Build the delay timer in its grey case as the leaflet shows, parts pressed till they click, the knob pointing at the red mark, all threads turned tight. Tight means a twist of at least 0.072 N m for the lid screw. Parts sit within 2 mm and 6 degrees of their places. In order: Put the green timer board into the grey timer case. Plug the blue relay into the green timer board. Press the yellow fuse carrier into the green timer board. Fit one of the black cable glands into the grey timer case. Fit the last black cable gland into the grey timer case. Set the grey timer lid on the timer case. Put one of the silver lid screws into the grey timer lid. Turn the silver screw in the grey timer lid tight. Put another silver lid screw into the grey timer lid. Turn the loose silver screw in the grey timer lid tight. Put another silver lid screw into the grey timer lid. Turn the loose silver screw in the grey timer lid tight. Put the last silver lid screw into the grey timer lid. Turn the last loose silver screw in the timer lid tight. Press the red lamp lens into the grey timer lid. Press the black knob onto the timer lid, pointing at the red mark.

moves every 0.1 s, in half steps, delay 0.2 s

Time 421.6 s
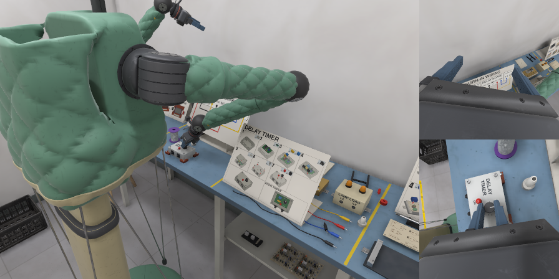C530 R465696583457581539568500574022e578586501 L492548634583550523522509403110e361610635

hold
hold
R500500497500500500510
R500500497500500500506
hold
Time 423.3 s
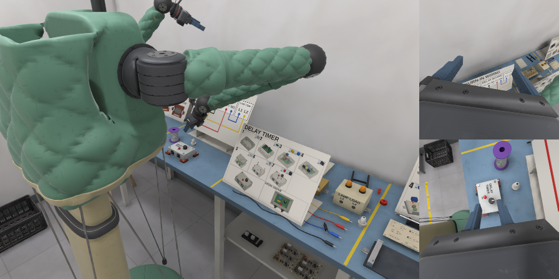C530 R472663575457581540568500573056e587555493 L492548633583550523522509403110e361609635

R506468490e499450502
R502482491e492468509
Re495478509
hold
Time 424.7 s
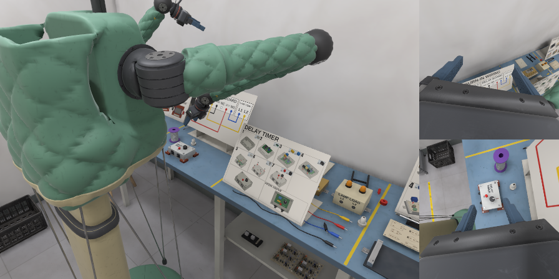C530 R474656574457581539568500574060e588547491 L492548634583550523522509403110e361610635

done
